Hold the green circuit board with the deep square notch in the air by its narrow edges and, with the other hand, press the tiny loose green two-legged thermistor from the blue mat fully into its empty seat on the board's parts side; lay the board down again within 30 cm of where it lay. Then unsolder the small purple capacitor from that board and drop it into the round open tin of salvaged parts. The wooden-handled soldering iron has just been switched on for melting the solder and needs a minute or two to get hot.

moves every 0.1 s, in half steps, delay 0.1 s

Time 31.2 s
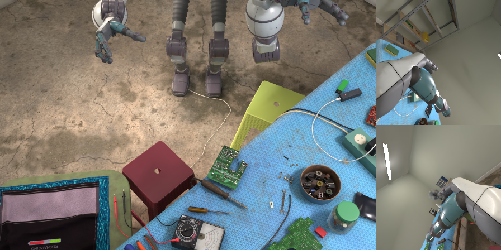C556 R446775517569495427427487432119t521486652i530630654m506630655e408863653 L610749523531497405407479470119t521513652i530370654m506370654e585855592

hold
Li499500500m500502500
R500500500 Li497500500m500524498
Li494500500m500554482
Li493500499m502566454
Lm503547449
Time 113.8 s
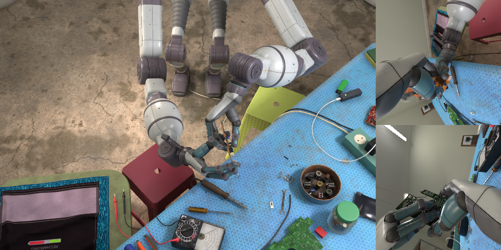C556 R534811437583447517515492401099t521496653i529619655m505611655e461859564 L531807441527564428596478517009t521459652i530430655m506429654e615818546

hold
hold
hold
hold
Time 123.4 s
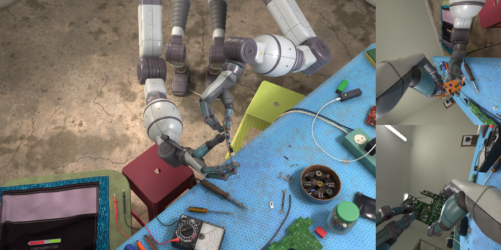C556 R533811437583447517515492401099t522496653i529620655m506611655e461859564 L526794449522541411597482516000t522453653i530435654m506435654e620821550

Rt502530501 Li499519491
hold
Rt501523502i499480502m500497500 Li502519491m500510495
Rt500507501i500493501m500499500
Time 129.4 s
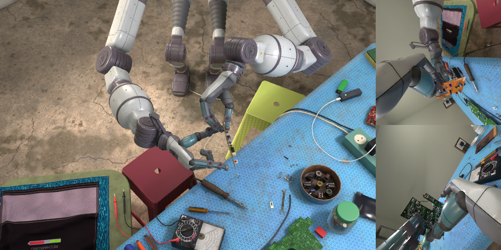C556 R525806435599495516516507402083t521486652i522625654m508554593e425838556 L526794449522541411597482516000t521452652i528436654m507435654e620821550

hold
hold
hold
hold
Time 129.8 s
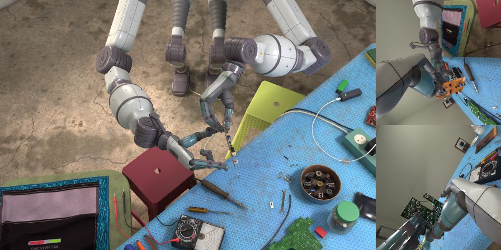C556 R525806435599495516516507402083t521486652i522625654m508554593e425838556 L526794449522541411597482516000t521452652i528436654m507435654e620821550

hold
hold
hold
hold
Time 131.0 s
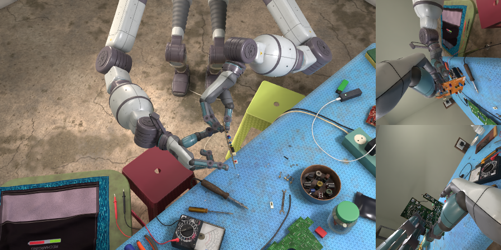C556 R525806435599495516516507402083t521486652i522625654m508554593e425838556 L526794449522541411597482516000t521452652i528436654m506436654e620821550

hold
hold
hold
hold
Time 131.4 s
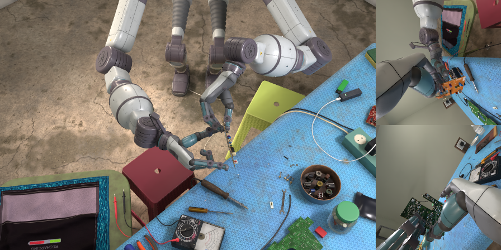C556 R525806435599495516516507402083t521486652i522625654m508554593e425838556 L526794449522541411597482516000t521452652i528436654m506436654e620821550

hold
hold
hold
hold
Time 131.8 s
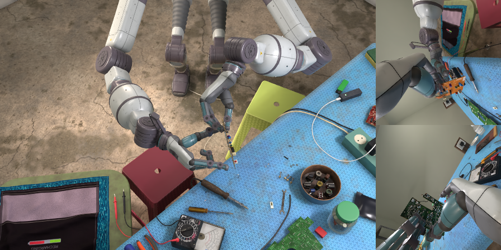C556 R525806435599495516516507402083t521486652i522625654m508554593e425838556 L526794449522541411597482516000t521452652i528436654m506436654e620821550

hold
hold
hold
hold
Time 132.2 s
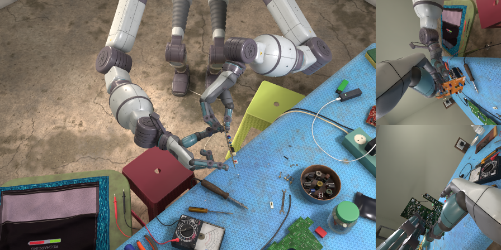C556 R525806435599495516516507402083t521486652i522625654m508554593e425838556 L526794449522541411597482516000t521452652i528436654m506436654e620821550

hold
Rt515502501i508509498m499495501
Rm500499505
Rt513502501m500500506
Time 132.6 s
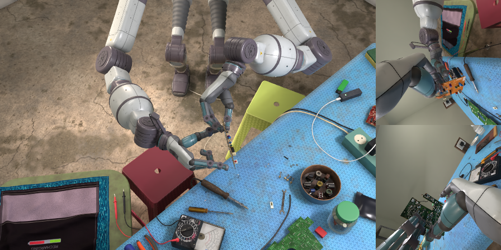C556 R525807435599495516516507402083t529487652i526628654m508552594e425838556 L526794449522541411597482516000t521452652i528436654m506436654e620821550

Rt511501500m500500507
Rt511500499
Rt513500499m500498504
Rm500499505
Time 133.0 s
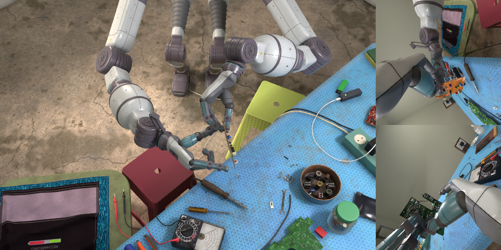C556 R525807436599495516516507402084t541488652i530632653m508551602e425838556 L526793449522541411597483516000t521452652i528436654m506436654e620821550

Rm500499505
Rm500499505
Rm500499504
Rm500499505
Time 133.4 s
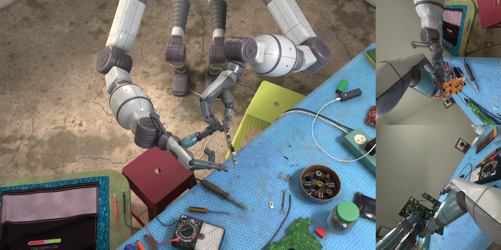C556 R525807436599495516516506402083t542487652i530632653m508550608e425838556 L526793449522541411597483516000t521452652i528436654m506436654e620821549

Rm500499505
R500498500502500500500m500499505
R504506499496500497500m500499505
R511514498493498493500m500500505
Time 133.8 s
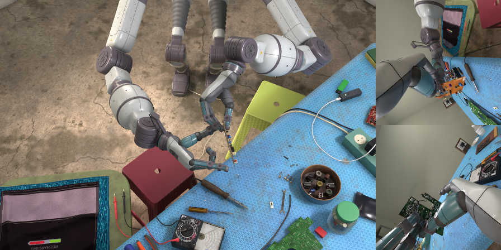C556 R525807436599495516516505401083t543488652i530632653m508549615e426839556 L526793449522541411597483516000t521452652i528436654m506436654e620821550

R513514498492498490500m500500505
R511510498492498490500m500500505
R506504501493500493500m500500505
Rm499500505
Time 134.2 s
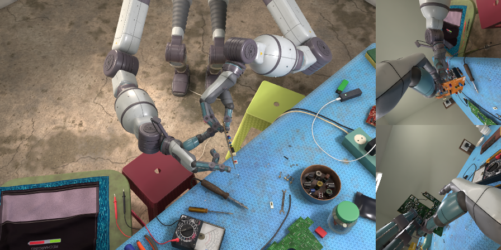C556 R527809435598490518518497402083t549487651i530632653m508548622e433844557 L526794449522541411597482516000t521452652i528436654m506436654e620821550

R500502500500500500500m499501505
Rm500501505
Rm500501505
Rm500501505
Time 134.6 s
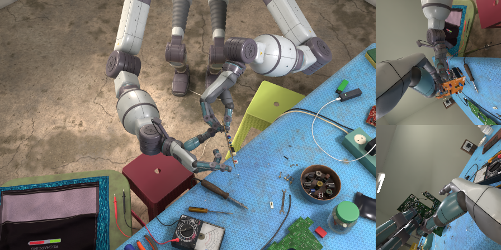C556 R527809435598489518517497402083t549488651i530632653m507549629e433844557 L526794449522541411597482516000t521452652i528436654m506436654e620821550

Rm500501505
R498500500m500502505
R496500499m500502505
hold
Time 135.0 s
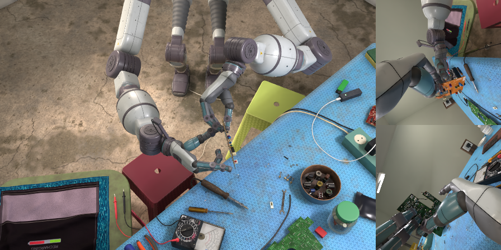C556 R527809435598489518517497402084t549488651i530632653m507551635e433844557 L526794449522541411597482516000t521452652i528436654m506436654e620821550

hold
hold
Rt491501501m500498498
hold
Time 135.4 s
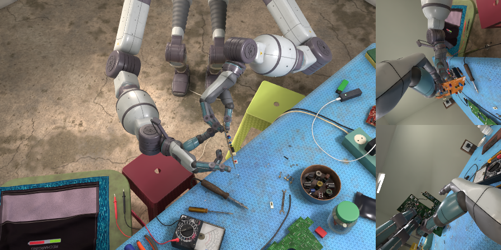C556 R527809435598489518517497402084t549488651i530632653m507552638e433844557 L526794449522541411597482516000t521452652i528436654m506436654e620821550

Rm500499498
hold
hold
hold
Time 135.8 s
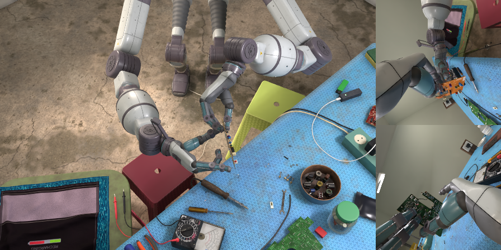C556 R527809435598489518517497402083t541489652i530632653m507551636e433844557 L526794449522541411597482516000t521452652i528436654m506436654e620821550

hold
hold
hold
R509496504500498500500
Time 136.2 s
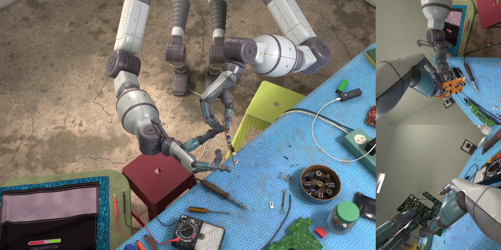C556 R527809435598489518517497402083t540489652i530632653m507551636e433844557 L526794449522541411597482516000t521452652i528436654m506436654e620821550

R519494505e503494496
R521490508500498500500e501494496
R515490509500498500500e500496498
R511492508e500498498
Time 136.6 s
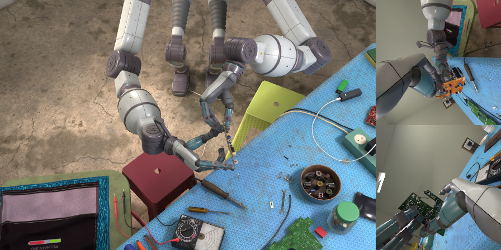C556 R530807437598489519519497402083t540489652i530632653m507551636e434843556 L526794449522541411597482516000t521452652i528436654m506436654e620821550

R507494505500498500500e500498498 L500500500
R503496505
Li500518492
hold
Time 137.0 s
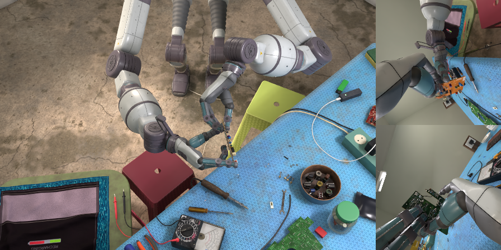C556 R532806438597489520520497402083t540489652i530632653m507551636e433843556 L526794449522541411597482516000t521452652i528436654m506436654e620821550

Li502520491
Rt499506501i500498501 Li503522490
Rt497512502i500496501
Rt496530504i501483505 Li501519492
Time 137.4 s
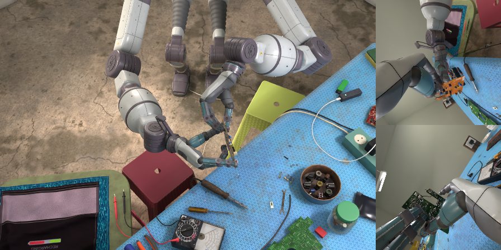C556 R531806438597489520520497402076t539494653i530630653m507551636e433843556 L526794449522541411597482516000t522453653i531437654m506436654e620821550

Rt498529503i503483504 Lt502471487i498514493
Rt505527502i503483504 Li497513494
Rt505526501i503487503
Rt504526499i502492501 Lt503472488i499518492
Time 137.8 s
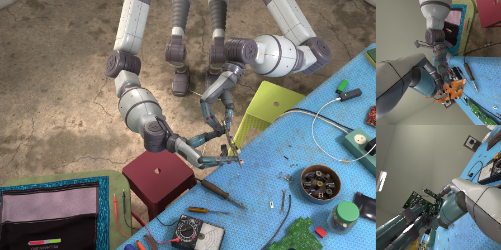C556 R531806438597489520520497402046t539515657i533612658m507551636e433843556 L526794449522540411597482516000t521452652i530435655m506436654e620821550

Rt499526497 Lt507476490i499518492m501510495
Rt497519497 Lt503478490
R500500498500500500500t494521496m500500501 Lt503478490
Rt495513496i500499500 Lt503477490
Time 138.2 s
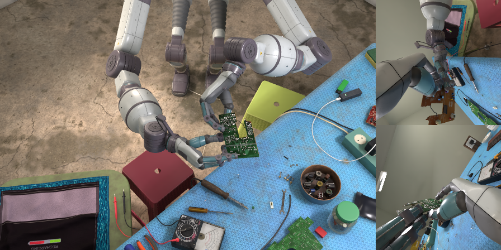C556 R531806438597489520520496402016t537543655i535607659m507551636e434843556 L526794449522541411597482516000t521446651i530437654m506438654e620821550

Rt498512496i500494500
Rt502511496i501491500m500500499
R498500500t502510496i500489501
Ri500489500
